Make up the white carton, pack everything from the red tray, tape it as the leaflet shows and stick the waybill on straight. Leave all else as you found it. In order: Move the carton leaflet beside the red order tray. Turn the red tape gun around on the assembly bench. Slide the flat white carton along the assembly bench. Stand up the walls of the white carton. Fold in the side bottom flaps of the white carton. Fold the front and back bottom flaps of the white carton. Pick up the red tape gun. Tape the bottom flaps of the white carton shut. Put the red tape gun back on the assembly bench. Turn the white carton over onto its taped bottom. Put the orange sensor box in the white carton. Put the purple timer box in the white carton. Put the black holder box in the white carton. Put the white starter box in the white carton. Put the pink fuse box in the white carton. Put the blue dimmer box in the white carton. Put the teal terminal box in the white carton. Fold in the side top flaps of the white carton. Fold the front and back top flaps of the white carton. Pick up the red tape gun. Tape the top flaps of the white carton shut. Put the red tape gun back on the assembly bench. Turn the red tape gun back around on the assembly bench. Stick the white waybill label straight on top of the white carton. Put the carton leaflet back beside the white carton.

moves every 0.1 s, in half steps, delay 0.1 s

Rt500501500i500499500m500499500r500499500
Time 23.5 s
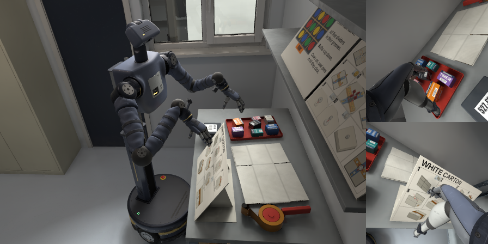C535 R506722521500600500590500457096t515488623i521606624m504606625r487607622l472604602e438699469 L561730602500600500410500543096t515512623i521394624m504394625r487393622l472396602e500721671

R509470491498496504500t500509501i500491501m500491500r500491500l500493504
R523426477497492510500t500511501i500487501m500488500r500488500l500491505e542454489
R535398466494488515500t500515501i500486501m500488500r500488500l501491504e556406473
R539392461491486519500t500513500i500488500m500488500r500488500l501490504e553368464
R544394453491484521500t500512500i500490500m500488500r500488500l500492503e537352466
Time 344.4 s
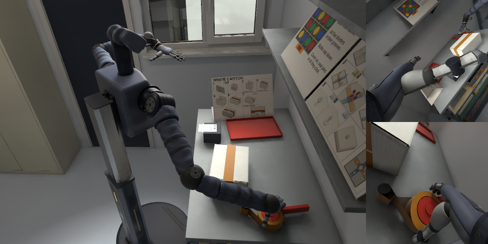C535 R576761430500600499554501584096t515476617i521617617m504618619r487618615l472614595e495684419 L468667643524596487416528546096t623496533i527356597m504346602r483356598l461377585e360638649

R496456499
R496436499
R496430499
R500450500
R500480502
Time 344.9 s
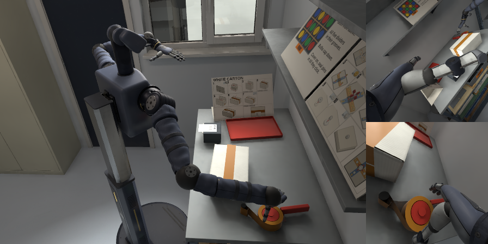C535 R576747430500600499554500584096t515476617i521617617m504618619r487618615l472613596e491678414 L467667643524596487416528546096t623496533i527356597m504346602r483356598l461377585e360638649

hold
hold
hold
hold
R500498500
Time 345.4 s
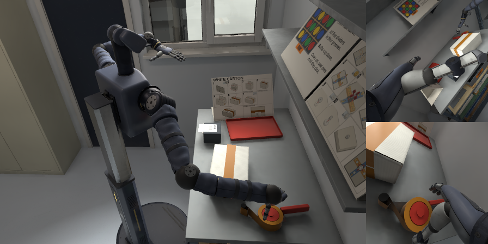C535 R576747430500600500554500584096t515476617i521617617m504618619r487618615l472613596e491677414 L468667643524596487416528546096t623496533i527356597m504346602r483356598l461377585e360638649

Rt500502501i498497502m499486502r500495502
Rt500506504i496494505m500454495r500467504l501486508
Rt501509506i495490506m501435475r501432483l504450508
Rt502510505i496491504m502444456r502432458l506430483
Rt500507503i498493503r503458450l505444456
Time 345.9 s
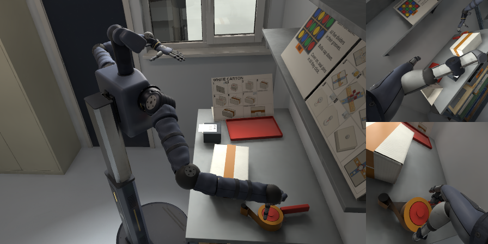C535 R576747430500600500554501584081t516484622i516608623m505552596r488552600l476562605e491677414 L468667643524596487416528546096t623496533i527356597m504346602r483356598l461377585e360638649

Rm501492483l503476456
Rm501498493l501497480
Rr500501497l500500494
R498494518498502498500t500507501i500494501r500501498l500501497 L500500500500502500500t493509527i496527522m500537522r505540523l507513514
R492480561495504495500t500512501i500489501m500500499e478484485 L500500500500504500500t473516556i494550529m500552524r505542524l511522519
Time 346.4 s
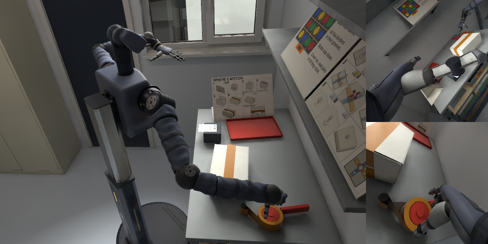C535 R576746431500600499554501584069t515489623i515604624m507543575r490541567l478539561e490677414 L468667643524596487416528546096t622497539i526361602m504353609r484363605l463379587e360638649

R487468601491508493500t500512501i500487501e470482482 L498500500500508500500t446518572m500545517r504535517
R487460619491510491500t500512500i500487500e477492489 L498500502500510500500t419510561r501513504
R484460621491510491500t500512500i500487500e484512500 L498500504500510500500t417496537i499510501r500506500
R485462619491510491500t500513500i500487500e497514506 L500500502500508500500t444492516i500505500m500505500r500505500
R483466617493510491500t500513500i500487500 L500500500500510500500i500505500r500504500l500497499
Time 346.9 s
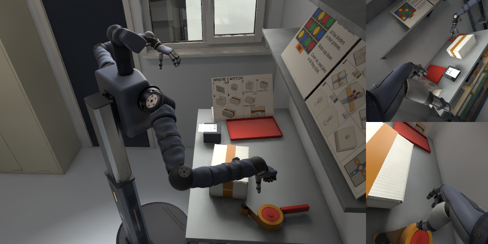C535 R573737460507599490561504579038t515509624i516582625m506543574r490541566l478539560e485676412 L467667643523596485420528553091t522510624i521409625m504399626r487401621l472399604e362637649

R475470616495508489500t500511500i500493500 L502498500502510500500t493493501i500506500m500504500r500505500l500496498
R469472615500508488500t500508500i500495500 L500498500500510502500m500505500r500505500
R465474616502506488500t500502500i500497500 L498500500500512502500i500505500m500505500r500505500
R461476616502506488500t500502500 L498502502500512500500t500497499i500505500m500505500r500505500
R457478613502506486500t500505499i500493499m500500499r500500499l501500499 L500500502500512500500t500497500i500505500m500505500r500505500
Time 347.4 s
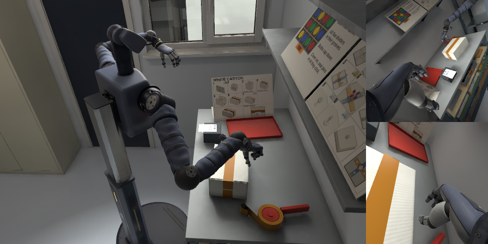C535 R564729494518597487566498575023t515520624i516572625m506543574r490541566l478539560e492680416 L467667643521596483426527562074t515502625i521417625m504407625r488409622l472398604e365636651

R455482611506504485500t500501500i500499500m499500500r500499500l501500500 L500500500500512500500t500497500i500505500m500505500r500505500
R450484608508502485500 L500500500502512500500t500495500i500505500m500505500r500505500
R446488608510502485500 L500500500502512500500t500496500i500505500m500505500r500505500
R442490607512502483500 L500498500500512502500t500497500i500505500m500505500r500505500
R436492605514502482500i499501500m501500500 L500500502500512502500t500496500i500505500m500505500r500505500
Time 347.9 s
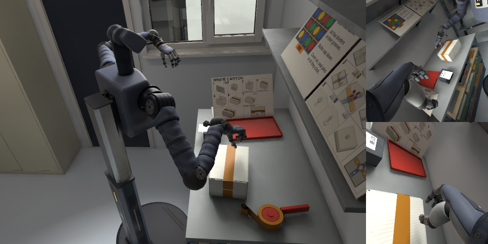C535 R550725523532594494567482572021t515521624i516572625m506543574r490540566l479539560e496698431 L467666643518597481433526570061t515496625i521425625m504415625r488417622l472398604e369636652

R432496602516500482500 L498500502500514500500i500505500m500505500r500505500
R429500598518500482500 L498500502500514500500t500496500i500505500m500505500r500505500
R423504595521500480500 L498498500502514500500t500496500i500505500m500505500r500505500
R420508590523500481500 L500498500502512500500t500496500i500505500m500505500r500505500
R417514584525498481500 L500500500500512500500t500496500i500505500m500505500r500505500
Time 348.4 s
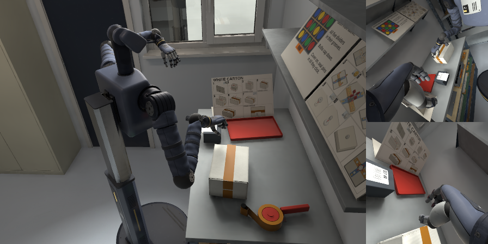C535 R531726550548587511562458566022t515521624i515572625m507543574r490540566l479539560e479718452 L467666643516597480442525578047t515490625i521433625m504423626r488424622l472398603e373635653

R413518580529498480500e397526535 L500500500500514502500t500496500i500505500m500505500r500505500
R408522575533498478500e392514524 L500500500500514502500t500496500i500505500m500505500r500505500
R405528566535498480500e405504514 L500498500502514500500t500496500i500505500m500505500r500505500
R400536556539496481500e449498502 L498500500502514500500t500495500i500505500m499505500r500505500
R395542549543494479500e480498499 L500500500500512500500t500495500i500505500m499505500r500505500
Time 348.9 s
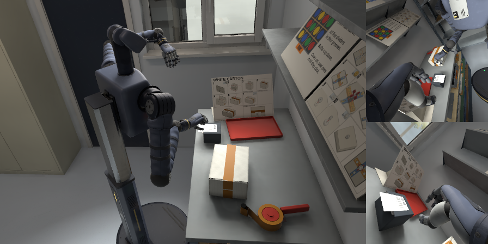C535 R509731568561572534552432551022t515521624i515572625m507543574r490540566l479539560e456722458 L466666644513597479452525584035t515485625i521440625m504430626r488431622l472398603e377634654

R393546545545494480500e496504514 L502500498500512500500t500495500i500505500m500505500r500505500
R411538537539496483500 L502500500500512502500t500495500i500505500m500506500r500505500
R453518520523496491500 L500500502t500495500i500505500m500506500r500505500
R489504507508498497500 Lt500495500i500506500m500506500r500505500
Lt499495500m500506500r500505500
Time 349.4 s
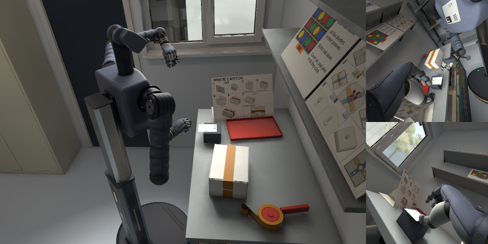C535 R491738576567553553541415533022t515521624i515572625m507543574r490540566l479539560e456723462 L466666644510597478458525587020t516478625i521447626m504439626r488439622l472397603e380634655

Lt499495500m500506500r500505500
Lt500494500m500506500r500505500
Lt500494500m500506500r500505500
R502500498 Lt500494500m500506500r500505500
Lt500494500r500504500
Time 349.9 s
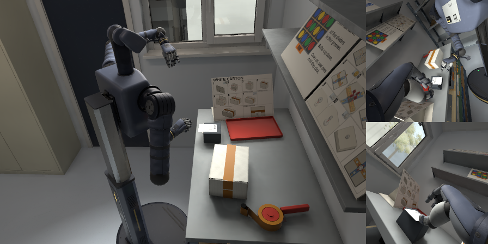C535 R491738576567553553541415533022t515521624i515572625m507543574r490540566l479539560e456723462 L466666644510597478458525587005t515469625i521450626m504448626r488447622l472397603e380634655

Lt500494500
Lt500495500
Lt500494500
R502502500 Lt500495500
R513518512 Lt500494500
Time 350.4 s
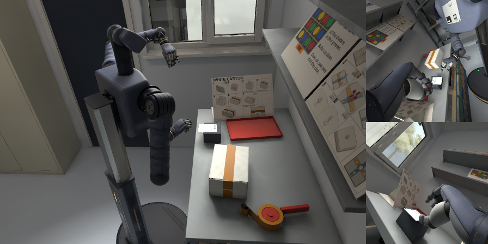C535 R491739576567553553542415533022t515521624i515572625m507543574r490540566l479539560e456723462 L466666644510597478458525587000t515461625i521449626m504450626r488449622l472397603e380634655

R529540526 Lt500496498i500502499m500500499l500501501
R538552533 Lt501493497i500504498m500501499
R538554531 Lt500496498i500503499
R525538521 Ll500499499
hold
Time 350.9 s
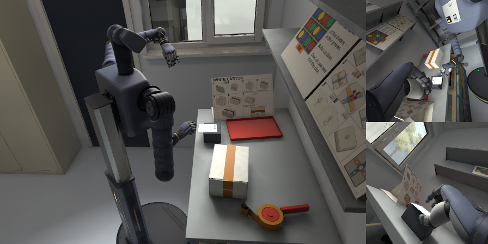C535 R499750583567553553541415533022t515521624i515572625m507543574r490540566l479539560e462726471 L467666644510597478458525587000t515459624i521449626m504450625r488449622l472398604e380634655

R500500500 Ll500498499
R500498498 Ll500498499
hold
R509506507 Lt501496499
R520512517 Ll500501501
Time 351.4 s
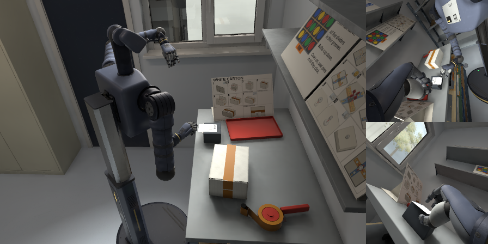C535 R501751584567553553541415533022t515521624i515572625m507543574r490540566l479539560e462726471 L466666644510597478458525587000t515459624i521449626m504450625r488449622l472398603e380634655

R525510521 Ll500501501
R526506519
R526502519
R524500519 Ll500501500
R517500512 Ll500501500
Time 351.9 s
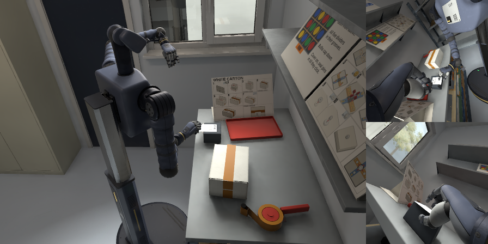C535 R507752589567553553541415533022t515521624i515572625m507543574r490540566l479539560e466727477 L466666644510597478458525587000t515459624i521449626m504450625r488449622l473400605e380634655

Ll500501501
Ll499502501
hold
Ll500499499
Ll500498499
Ll500508503
R498500502 Ll500510504
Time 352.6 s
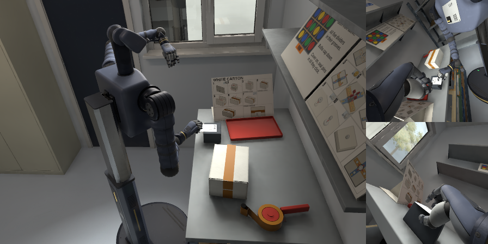C535 R508752589567553553542415533022t515521624i515572625m507543574r490540566l479539560e466727477 L466666644510597478458525587000t515459624i521449626m504450625r488449622l472404606e380634655

Ll501508503
hold
hold
Rt500505500i500495500
hold
Rt500505500
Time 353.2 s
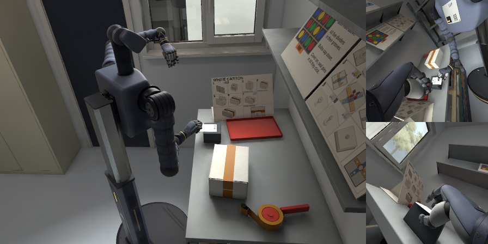C535 R507752589567553553542415533017t515524624i515569625m507543574r490540566l479539560e466727478 L466666644510597478458525587000t515459624i521449626m504450625r488449622l473412609e380634655

Rt500505500i500495500
Rt500504500i500495500
Rt500504500i500495500
Rt500504500i501495500
Rt500504500i501495500
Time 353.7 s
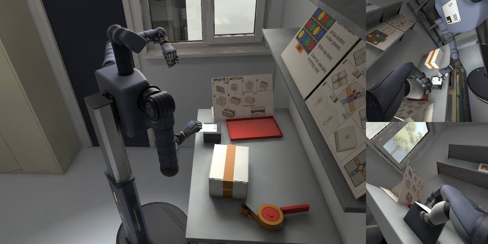C535 R507752589567553553542415533008t515530624i515562625m507543574r490540566l479539560e466727478 L466666644510597478458525587000t515459624i521449626m504450625r488449622l473412609e380634655

Rt500505500i501495500
Rt499505500i500495500
Rt499505500i500495500
Rt500505500i500495500
Rt500505500i500495500
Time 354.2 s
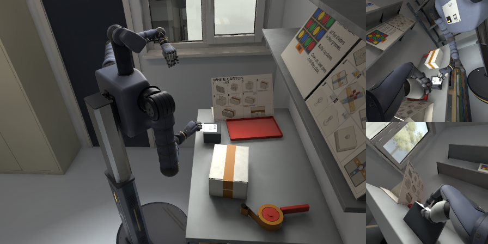C535 R507752589567553553542415533000t515537625i516555626m507543574r490540566l479539560e466727478 L466666644510597478458525587000t515459624i521449626m504450625r488449622l473412609e380634655

Ri500499500
Rt502514495i503486494m500500499r500501499l500500499
Rt504529485i506470483m500500497r500500497l500500497
Rt507542474i510459470
Rt506538475m500500497r500500497
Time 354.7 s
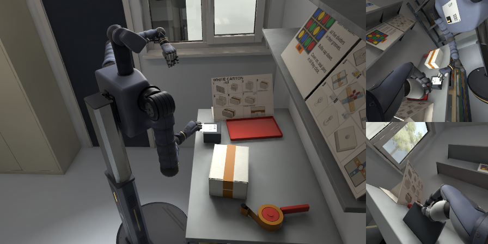C535 R508752589567552553541415532000t516542623i517552625m507543572r490540563l479539557e466727478 L466666644510597478458525587000t515459624i521449626m504450625r488449622l473412609e380634655

R498500500t505538476i509460471m500500497r500500497l501500498
R498492500m500500497r500500497l501501498
R494482499i510459471m500500497r500500497l501501498
R488476500m500500497r500500497l500500498
R480474499
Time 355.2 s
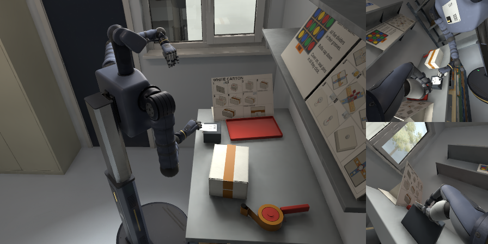C535 R507748589567553553542415533000t516545622i516553625m507544567r490540560l479540554e465727477 L467666644510597478458525587000t515459624i521449626m504450625r488449622l473412609e380634655

R478472495t505534479i510458470m500500497r500501497l500500498
R475472487
R473478472
R471480462t507532480m500501498r499501499l500501499
R463474457e471490456
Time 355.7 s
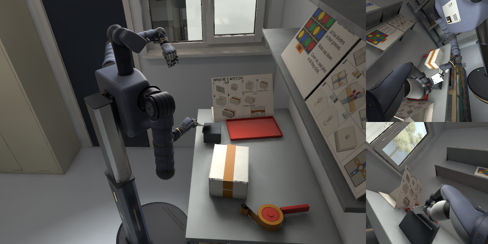C535 R499741583566553552542415533000t514546621i517553625m507544564r490541557l479541552e461726470 L466666644510597478458525587000t515459624i521449626m504450625r488449622l473412609e380634655

R457464458
R453458460r500502499l500501499
R458464466
R476480483
hold
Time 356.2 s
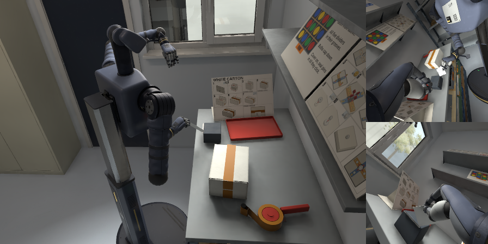C535 R490733575566553553542415533000t514546621i517553625m507545563r490543556l478542551e454723461 L466666644510597478458525587000t515459624i521449626m504450625r488449622l473412609e380634655

R502500500
hold
R510492503498496502500 L505504493
R533470510489482505500 L517516478e508498501
R554450519483470508500t507531481i510457469e518496484 L529526465e514498502
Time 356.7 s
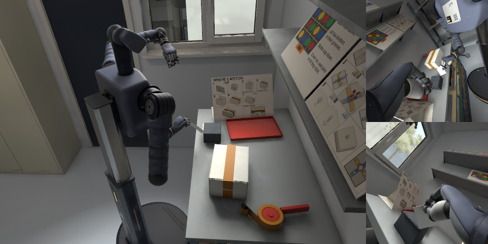C535 R492731577563556554541417538000t514546621i517553625m507545563r490543556l478542551e455723460 L468668642510597478458525587000t515459624i521449626m504450625r488449622l473412609e381634655

R562442518483466508500e534500490 L533528460e516500502
R558442516487466508500e588500491 L533530460
R553444515489466509500e656490494 L531528462
R553448513489464511500e706462494 L533530460
R558450505486460516500e731420488 L540538453
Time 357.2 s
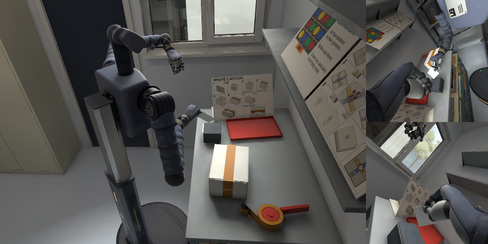C535 R508716582537569563530427562000t514546622i517553625m507545563r490543556l478542551e486719458 L477677630510597478458524587000t515459624i521449626m504450625r488449622l473412609e387634655

R564450500485454520500e714382479 L548544444
R564454492489452523500e675358470 L550544440
R556456487493454525500 L546544441500502498500
R542468483495464522500t508531482i510457468 L534534454
R530478486498474516500 L522524467
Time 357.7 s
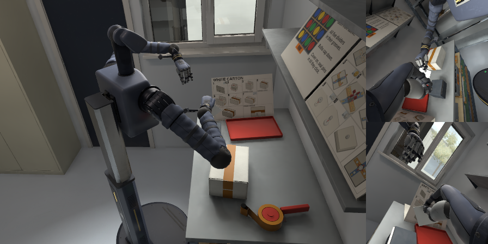C535 R520706579502577564517437576000t514546622i517553625m507545563r490543556l478542551e527686451 L488687617510597478459524588000t515459624i521449626m504450625r488449622l473412609e399637656

R519488490498480512500 L517518474
R517488490500482512500 L517518476
R517490490500482512500 L521518478e527498497
R520490488501482510500 L521518477e525496497
R520492486501482510500 L521518475e525502497
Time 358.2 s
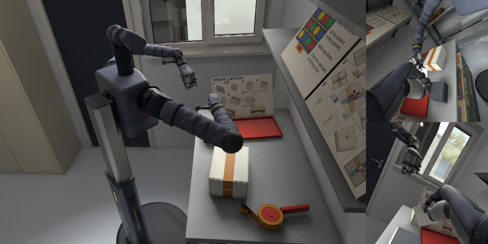C535 R524703576481576562509438578000t514546622i517553625m507545563r490543556l478542551e537665451 L494692609510597478459524588000t515459624i521449626m504450625r488449622l473412609e405638656

R518494482503482510500 L519518474e525508497
R514494482502480512500 L517520476
R514496484500480512500e512454518 L519518476
R515496480502478512500 L524522471
R519502464506466517500 L536534456
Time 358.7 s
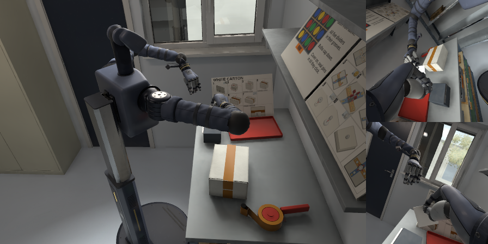C535 R528701572464572560502437577000t514546622i517553625m507545563r490543556l478542551e541649454 L499697603510597478459525588000t515459624i521449626m504450625r488449622l473412609e412640655

R523506448511456522500 L546544441
R519516434517450524500 L553548436e571520479
R510526423521450525500t509530482i511457467 L553548436e572518475
R501534417527452524500 L550546438
R496534423528458520500 L541540447
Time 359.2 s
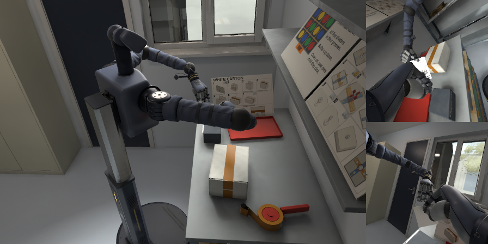C535 R530706551426549546485422560000t514546622i517553625m507545563r490543556l478542551e543654462 L513711586510597478459524588000t515459624i521449626m504450625r488449622l473412609e430646649

R494522453517474512500 L524522469
hold
R494500501502498500500
hold
hold
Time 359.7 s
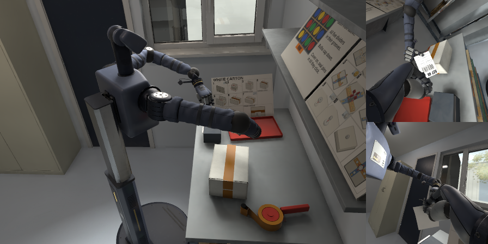C535 R529708547421544542483418555000t514546622i517553625m507545563r490543556l478542551e544658465 L515713583511597478459525588000t515459624i521449626m504450625r488449622l473412609e434648647

B500500499
B500500491
B500500478
R500500498 L500500498500502500500 B500500462
L501500494 B500500449
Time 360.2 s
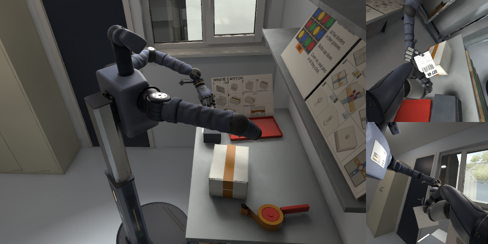C535 R531708539424544548488418556000t514546622i517553625m507545563r490543556l478542551e540658458 L520713576509597477467525591000t515459624i521449626m504450625r488449622l473412609e442648645

B500500438
R501500494 B500500431
L500500498 B500500426
B500500426
B500500429
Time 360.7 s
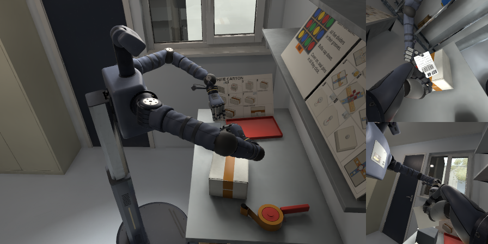C535 R532708510438544564501418557000t514546622i517553625m507545563r490543556l478542551e521658428 L530713549503597476489525596000t515459624i521449626m504450625r488449622l473412609e473648634

B500500435
Rt509529483i511456467 B500500444
B500500456
R499500504 B500500470
B500500485
